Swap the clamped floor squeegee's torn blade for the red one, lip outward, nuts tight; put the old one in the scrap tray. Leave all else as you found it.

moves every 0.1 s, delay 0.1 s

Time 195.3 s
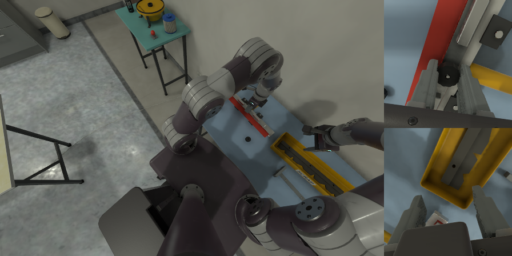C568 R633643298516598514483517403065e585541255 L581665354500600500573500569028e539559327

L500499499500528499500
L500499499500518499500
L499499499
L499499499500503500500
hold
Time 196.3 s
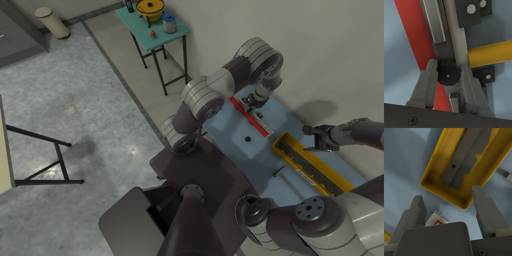C568 R633643298516598514483517403065e584541255 L581665353500600500599500515029e538559327

L499499500501532500500
L499499499501530499500
L499499499500520500500
hold
hold
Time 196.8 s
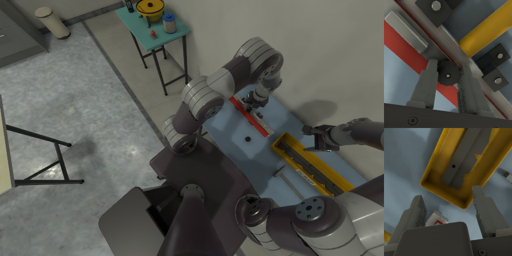C568 R633643298516598514483517403065e584541255 L581665354500600500596500471029e538559327

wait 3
L499499500
hold
hold
R489502502498490499481 L499499500500501499513
R479506506496479498500 L499497500
R468509509494469498500 L499489500500499500500
R461510510492462498500 L498480500500494500500
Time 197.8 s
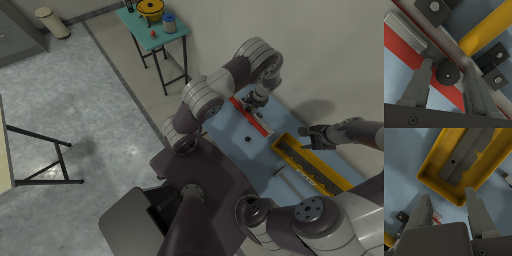C568 R629644299515598514499514401046e583541256 L581664354500600500595500470042e538559327

R458511511492458498500 L498474500500481500500
R457512512492457499500 L497473500500468500504
R457512512493457499500 L490480502500461500500
R457513512493456500500 L482489505500458500500
R457513511494456500500 L475498507499458500500
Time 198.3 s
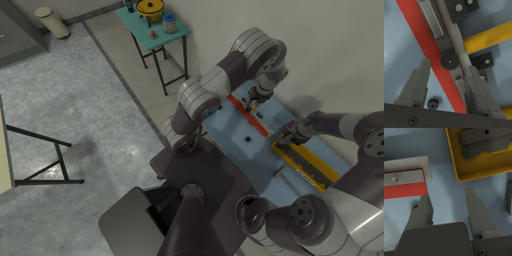C568 R607651306511599509569499427046e576542262 L579653354500600500599500512046e533552324

R457513511494456501500 L471504509499458500500
R461515510495457501500 L469507509500458501500
R467518509496457502500 L469507509500458501500
R476519506496460502500 L469506509500458500500
R484519504497465502500 L469507509500458500500
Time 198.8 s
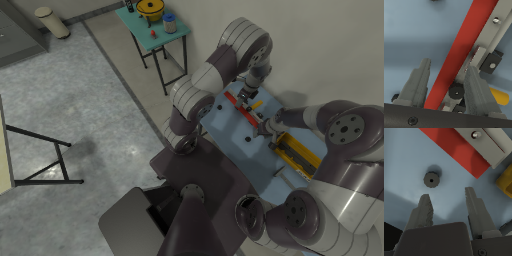C568 R588658311506600504600494493046e569546271 L566654358500600500567500575046e526548327

R490520502498467502500 L470507509500458501500
R494520500498469502500 L472508508500459501500
R497517499498474502500 L474510507500459501500
R498513499499480502500 L477512506500459501500
R499507499500489501500 L484513504501462500500
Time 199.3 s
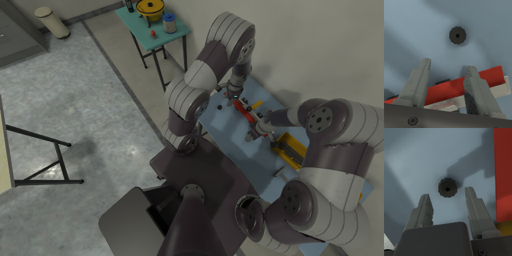C568 R581670312501600500582499557046e570553279 L548660363500600500485501599046e519548330

L489513502501466500500
L492513501500468500500
L494513501500469500500
L496514500500469500500
L498514500500470500500
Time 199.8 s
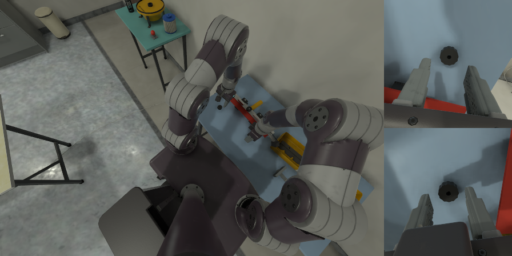C568 R581672312500600500576500565046e570554280 L542667365500600500428500569046e519552335

L499512500500475500500
L500509499500482500500
L500505498500490500500
hold
hold
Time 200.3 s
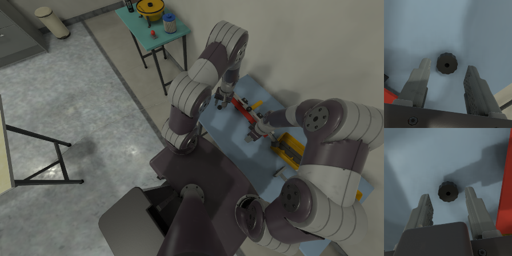C568 R581672312500600500576500565046e570554280 L542673365500600499407500536046e521556337

hold
hold
hold
R501500498 L500499498
hold
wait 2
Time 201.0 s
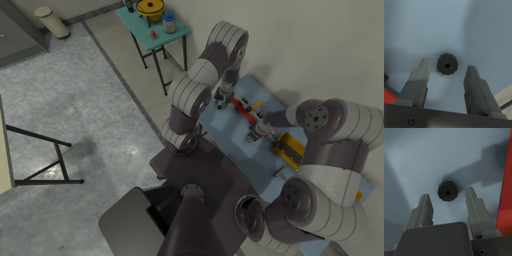C568 R581672312500600500576500565046e570555280 L542674365500600500406500535046e521556337

R499506499 L500506499
R499514499 L501514499
R500516499 L501516500
R500513499 L500512500
R500506499 L499506499
hold
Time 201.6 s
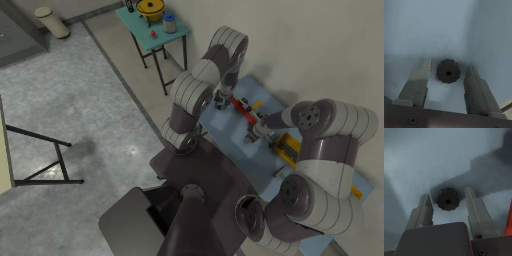C568 R581678312500600499576501565046e571559283 L542679365500600499406500535046e523560340

hold
R500499499500499500472 L500499499501500500472
hold
hold
hold
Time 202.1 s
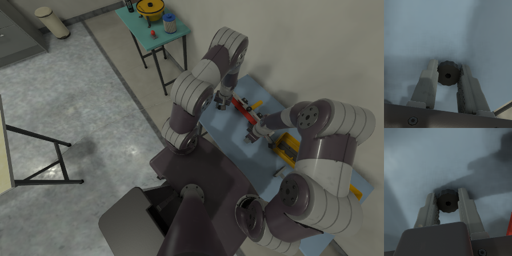C568 R581679312500600499575500566029e571559283 L542680365500600500406500535028e523560340

R499498499501499500500 L500498498500498500500
R500490499501491500500 L500492499500490500500
R500479499500481500500 L500484499500480500500
R500468499500471500500 L499476499500469500500
R501462500500463500500 L500471499500460500500
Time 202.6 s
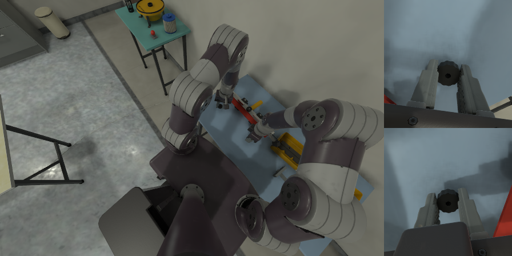C568 R581673312500600500561500579029e571556281 L542676365500600500401500514028e522558338

R506463503500459500500 L501470499500457500500
R512467508500458500500 L503472501500455500500
R519475513500458500500 L507475504499456500500
R524481517500458500500 L510478506499455500500
R529487521500459500500 L513483508500456500500
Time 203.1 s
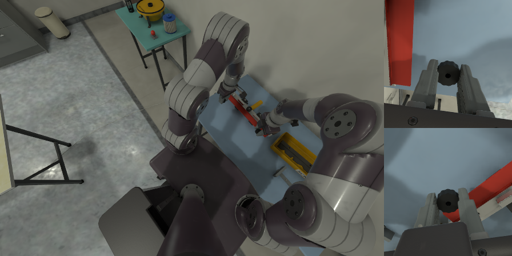C568 R588656317500600500488500599029e570547274 L544661367500600500422500437028e518549333

R532491522500460500500 L516485510500455500500
R527498518501467500500 L519488513500456499500
R519503513501476499500 L522491515501455499500
R509510506501487499500 L524493515501455500500
R503513502 L524495515500457500500
